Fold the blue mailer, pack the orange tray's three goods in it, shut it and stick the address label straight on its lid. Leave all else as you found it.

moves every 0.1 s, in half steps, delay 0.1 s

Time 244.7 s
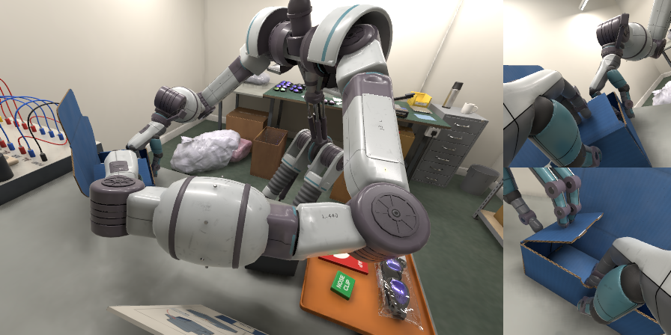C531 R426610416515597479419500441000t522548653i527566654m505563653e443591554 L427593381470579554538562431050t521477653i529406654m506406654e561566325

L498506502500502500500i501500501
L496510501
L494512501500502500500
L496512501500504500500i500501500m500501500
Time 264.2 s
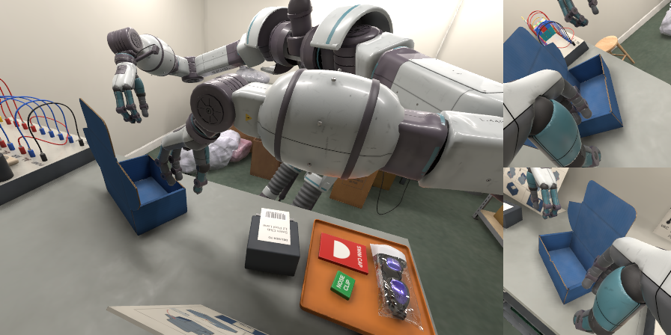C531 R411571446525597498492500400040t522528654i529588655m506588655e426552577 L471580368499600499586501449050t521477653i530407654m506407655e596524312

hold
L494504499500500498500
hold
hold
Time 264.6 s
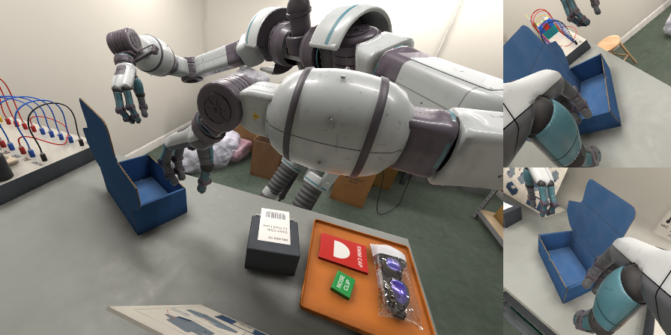C531 R411571446526597498492500400040t522528654i529588655m506588655e426552577 L471580368499600500587501450050t521477653i530407654m506407655e599523313

hold
hold
R498502500
L496500497 B499499501
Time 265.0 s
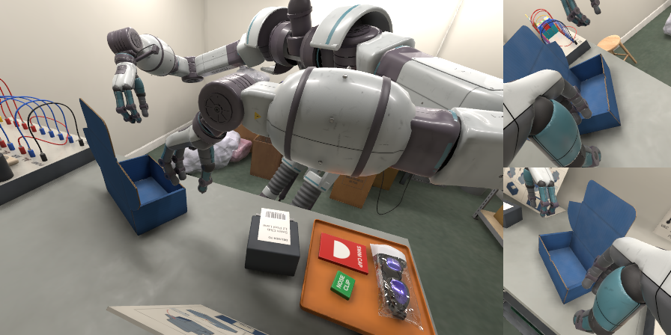C531 R411571446525597498492500400040t522528654i529588655m506588655e426552577 L471580368499600500587501450050t521477653i530407654m506407655e599523313

R498500500500502500500 L495500497 B498498503
R498500500 L493500496500502500500 B497496505
R496500501500502500500 L491500496 B496495506
R494500501500504500500 L487500495500504500500 B496494507
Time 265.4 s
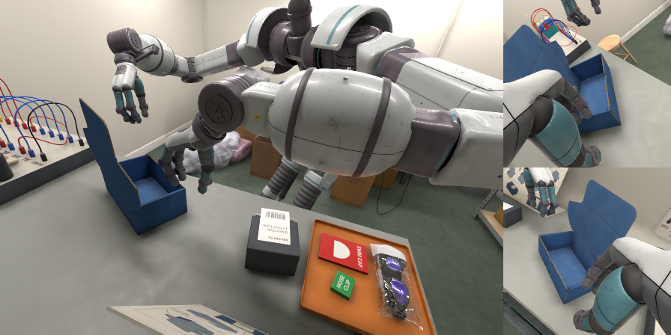C531 R411571445525597498493500400040t522528654i529588655m506588655e425552577 L472580368499600500587501451050t521477653i530407654m506407654e600523314

R492500500 L483500494 B495493508
R492500500500504500500 L481500492500504500500 B494492509
R492500500500504500500 L480500490498504500500 B493491510
R492498500500504500500 L478498489498504500500 B492490511
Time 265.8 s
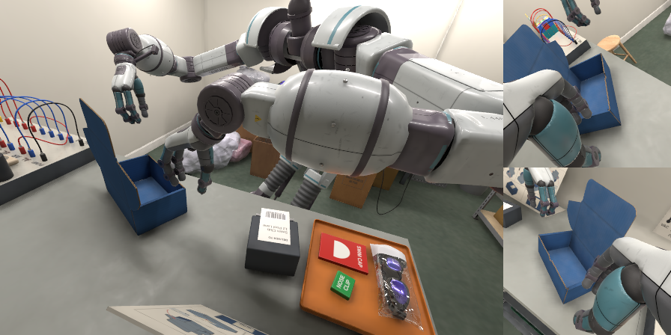C531 R411571446526597498492500400040t522528654i529588655m506588655e424552577 L471580368499600500587501450050t521477653i530407654m506407654e601524318

R490500500500506500500 L476498489500504500500e476500495 B491489513
R488500500500506500500 L474498489500506500500 B491488514
R488500500500506500500 L474500487500506500500 B491487514
R488500500500506500500 L472502488500506502500 B491487514
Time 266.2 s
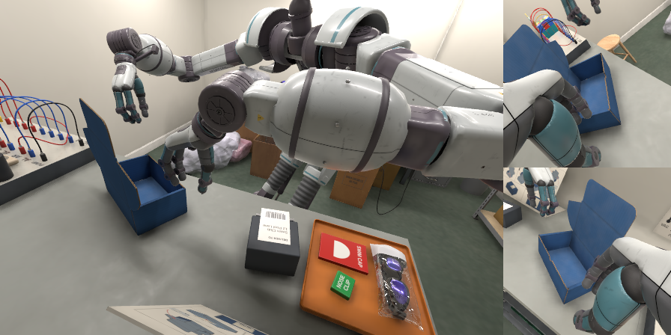C531 R411571446526597498492500400040t522528654i529588655m506588655e420551578 L471580368500600500587500450050t521477653i530407654m506407655e603526326

R488500500498506500500 L472500486500506502500 B490487515
R488500500498506500500 L472500486500506500500 B490487515
R488500500500506500500 L472500486500506500500 B490487515
R488500500500506500500 L470500486500506500500 B490487516
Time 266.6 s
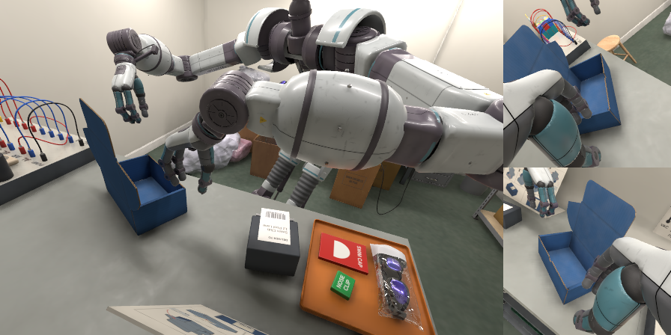C531 R411571446526597498492500400040t522528654i529588655m506588655e418551579 L472580368499600500587501450050t521477653i530407654m506407655e604527332

R488500500500506500500 L468500485498506500500 B490486516
R488500500500506500500 L470500486498504500500 B490486515
R488500500500506500500 L472500488500504500500 B490487514
R488500500500506500500 L474500489500506500500 B491488514
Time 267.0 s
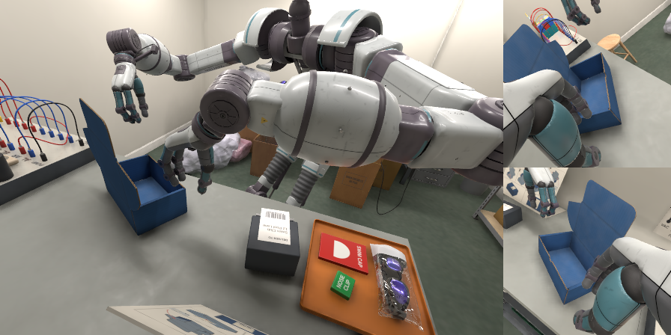C531 R411571446526596498492500400040t522528654i529588655m506588655e414551580 L471580368500600500587500451050t521477653i530407654m506407655e605529340

R490500498500506502500 L476500487500506500500 B491489514
R490500498 L476502487500504500500e475498495 B492489513
R492502498500504500500e499494504 L478502489500504500500 B492490512
R490500500500504500500 L480500490498504500500 B493490511
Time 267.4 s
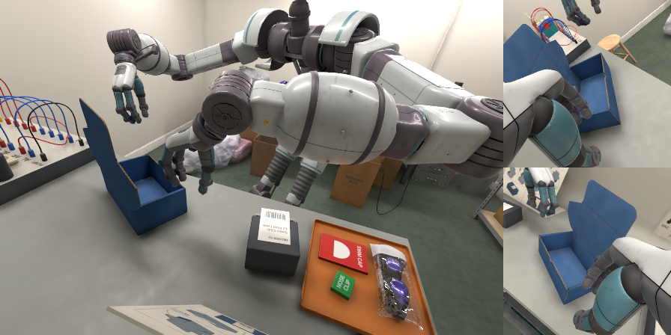C531 R411571445526597498492500400040t522528654i529588655m506588655e410551580 L472580368500600500587500451050t521477653i530407654m506407654e606530349

R490498500500504500500 L481498492500504502500 B494491510
R494500499500504500500 L483502492 B494492509
R494500499 L485502493500502500500 B495494507
R496500499500502500500 L491500494 B496495506
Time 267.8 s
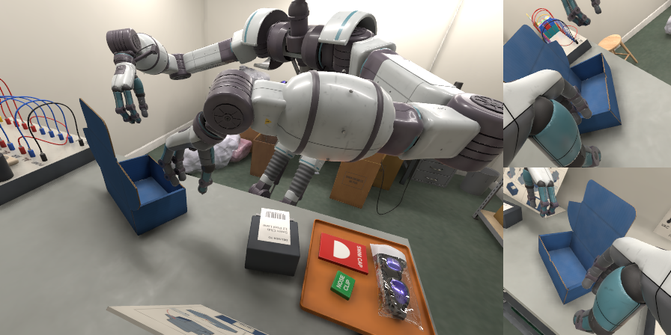C531 R411571445526597498492500400040t522528654i529588655m506588655e408550581 L471580368499600500587501451050t521477653i530407654m506407655e606531353

R496500499 L493500494500502500500 B497496504
R498502500500502500500 L495500497 B498497503
L496502499
hold
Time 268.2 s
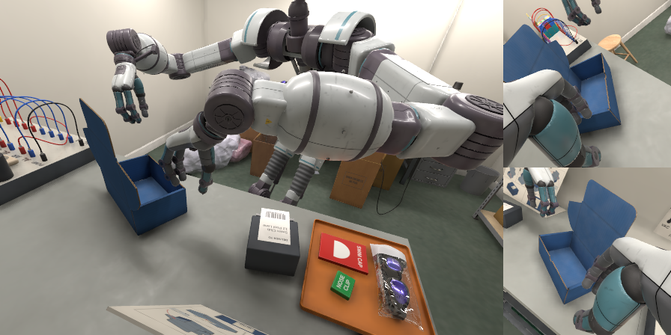C531 R411571446526597498492500400040t522528654i529588655m506588655e407550581 L471580368499600500587501451050t521477653i530407654m506407654e606531356

R500500498
hold
hold
hold
L556502503500520500500t501501500i500499500m500499500
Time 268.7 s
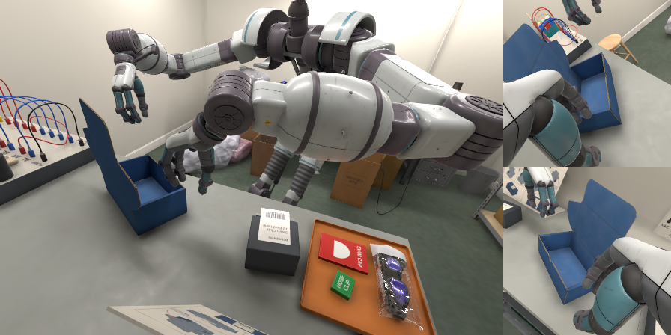C531 R411571445526597498492500400040t522528654i529588655m506588655e407550581 L472580368499600500587501451050t521477653i530407654m506407655e606531356

L613504505500540500500t501505500i500496500m500496500
L642502505500546500500t500508500i500492500m500492500
L644500507500548498500t500511500i500490500m500490500
L639502508500548498500t500511500i500489500m500489500e587472524
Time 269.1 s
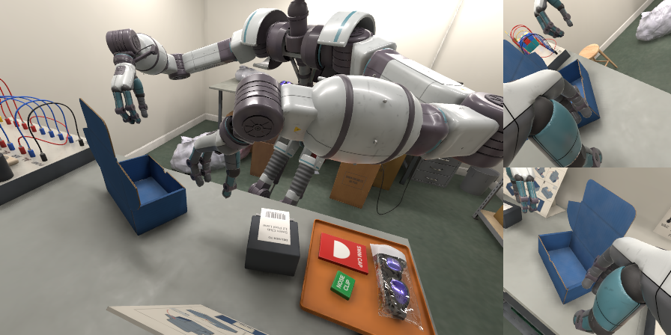C531 R411571445526597498492500400040t522528654i529588655m506588655e407550581 L494581369498600499571501430061t521483653i530401654m505401655e625529360

L637504508500548498500t500512500i500489500m500489500e582470527
L638504506501548496500t500512500i500489500m500489500e580468529
L640504506501548496500t500512500i500489500m500489500e572466529
L640504506501548496500t500509500i500491500m500491500
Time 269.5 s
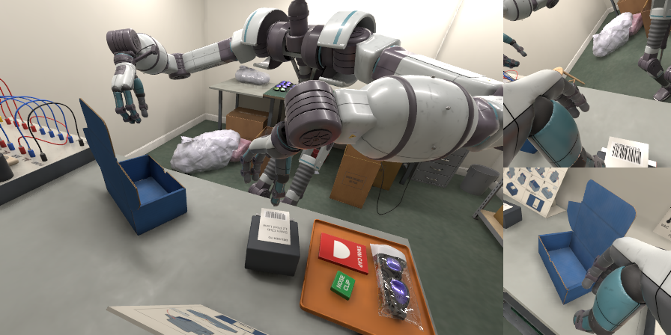C531 R411571446526597498492500400040t522528654i529588655m506588655e407550581 L523582370498600499542500409089t521497653i530387655m505387655e643521366

L638502506501548496500
L631508496501550496500
L620516482501550496500
L603528458501550496500
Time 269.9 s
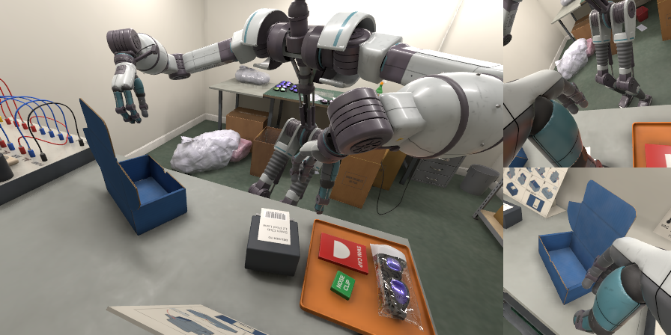C531 R411571445526597498492500400040t522528654i529588655m506588655e407550581 L549583371498600499512500401104t521504653i530380655m505380655e654516372

L586540438499548496500
L567552432499542496500
L551560439499536496500
L530570463499522496500
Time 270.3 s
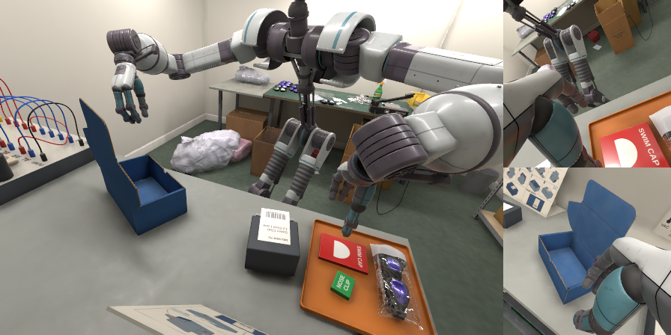C531 R411571445526597498492500400040t522528654i529588655m506588655e407550581 L567591360498600500478500402104t521504653i530380655m505380655e658515375

L513574486
L503550496498502498500
hold
L500500500
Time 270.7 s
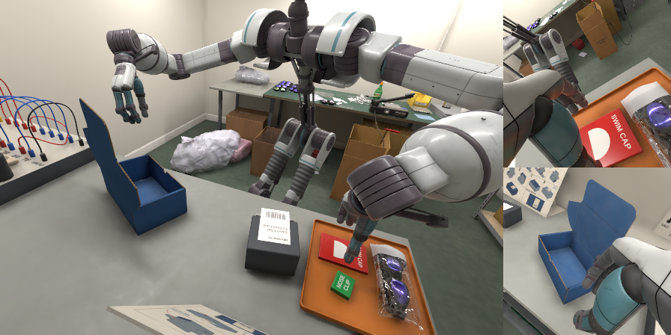C531 R411571445526597498492500400040t522528654i529588655m506588655e407550581 L571604355500600501469501405104t521504653i530380655m505380655e655519373

L502500502498500500500
hold
L500504500
L502522500500504500500
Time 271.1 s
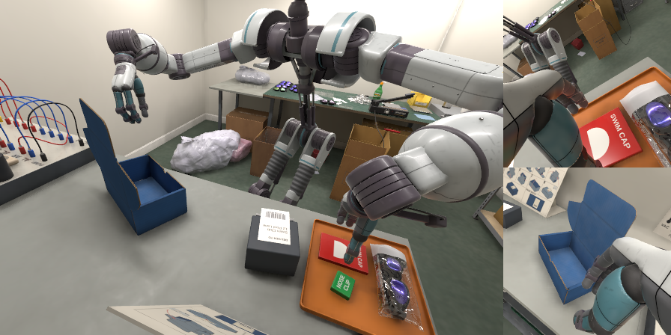C531 R411571446526597498492500400040t522528654i529588655m506588655e407550581 L571604355500600500469500405104t521504653i530380655m505380655e655519373

L503542505500506500500
L503544505
L502534502500502500500e493504496
L502528498e493502496
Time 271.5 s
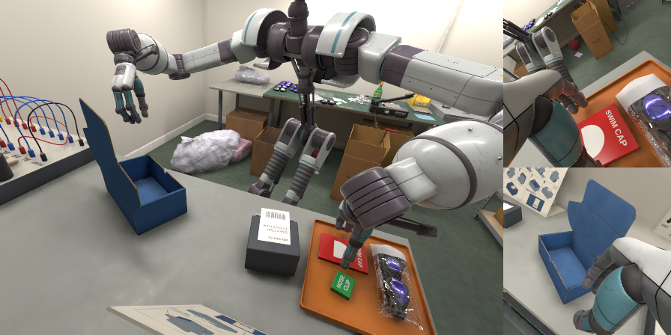C531 R411571445526597498492500400040t522528654i529588655m506588655e407550581 L572611355500600500466500406104t521504653i530380655m505380655e654521372

L500524498
L502518502
hold
L500508500
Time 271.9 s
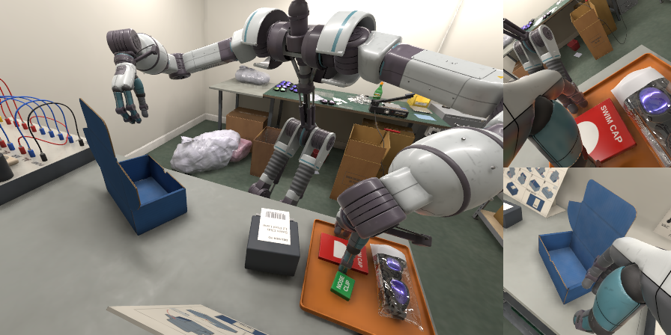C531 R411571446526597498492500400040t522528654i529588655m506588655e408550581 L572615355500600501466501406103t521504653i530380655m506381654e653522372

Lm500498501
Lt500498500i500502500m500502501
L500504500t500494500i500505500m500506501
Lt500491500i500508500m500509500
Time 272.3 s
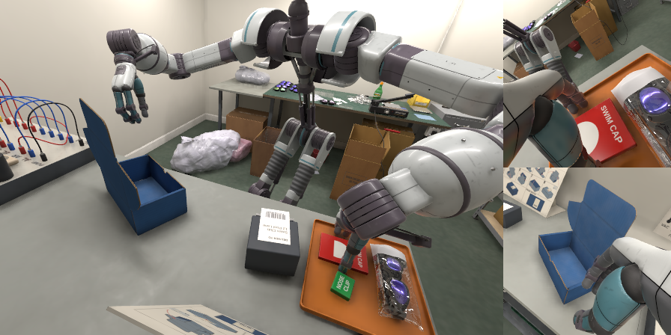C531 R411571446526597498492500400040t522528654i529588655m506588655e408550581 L572615356500600502466502406101t521503653i530381655m506381654e652522372

L498504498t500489500i500510500m500512500
Lt500497500i500501500m500502500
Lt500491501i500504501m500503501
Lt501487501i499508501m500503501
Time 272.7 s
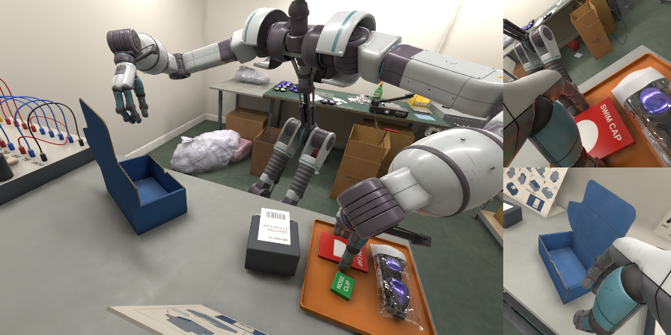C531 R411571446526597498492500400040t522528654i529588655m506588655e408550581 L572615356500600501466501406088t521496653i530388655m506387654e653522372

Lt501485500i499511500m500505500
L500502500t501487500m500506500
L500488500i500510500
L500468498t501487500i500510500m500506500
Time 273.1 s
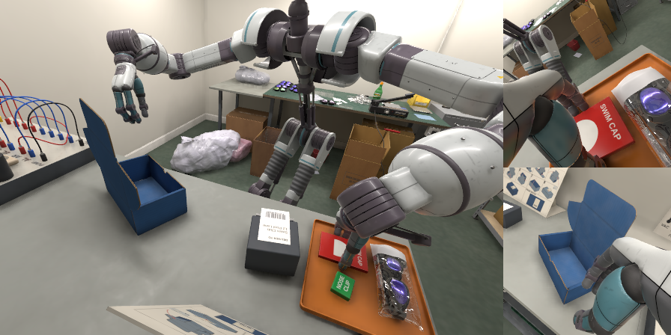C531 R411571446526597498492500400040t522528654i529588655m506588655e408550581 L572615356500600501466501406085t521494653i530389655m506388654e653522372

L498444500t500486500
L498428502
L494418501
L484414501500496500500
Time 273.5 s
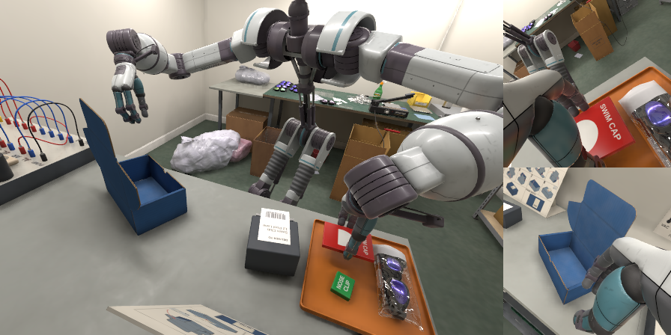C531 R411571445526597498492500400040t522528654i529588655m506588655e407550581 L572602355500600500466500406084t521494653i530389655m506389654e655519373

L458424497500488500500
L429440498502480500500
L396458497502474498500e436524462
L376470497502468498500
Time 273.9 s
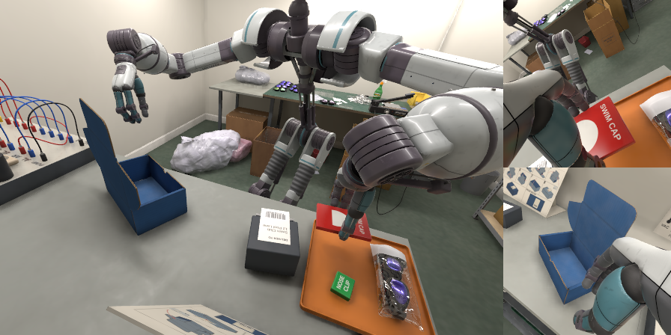C531 R411571446526597498492500400040t522528654i529588655m506588655e407550581 L558586355500600500478500402084t521494653i530389655m506389654e649519369

L365476499502464500500
L366480505500464502500
L368488518500462502500
L368494526500460502500e429526477
